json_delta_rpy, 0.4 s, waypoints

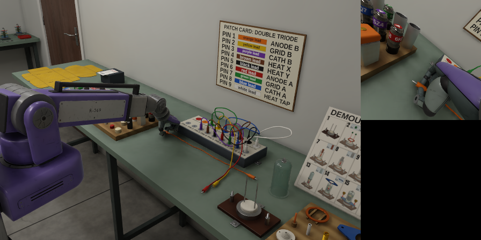R 689 70 3, -2 12 -99, 100 3 -2, 0, tips 18 37 103, 19 59 104, 7 31 73, -8 28 66, -17 31 58. Base. Camera -299 -803 708, 70 56 -43, 63 -78 1

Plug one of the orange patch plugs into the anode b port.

{"arm": {"position": {"x": -0.1, "y": 0.1, "z": 21.3}, "grip": 0.01, "thumb": {"thumb_x": 0.6, "thumb_y": 4.8, "thumb_z": -2.3}, "index": {"index_x": 0.1, "index_y": -3.8, "index_z": -1.9}, "middle": {"middle_x": 0.0, "middle_y": 0.7, "middle_z": -0.8}, "ring": {"ring_x": -0.1, "ring_y": 0.3, "ring_z": -1.8}, "little": {"little_x": -0.1, "little_y": 0.2, "little_z": 0.7}}}
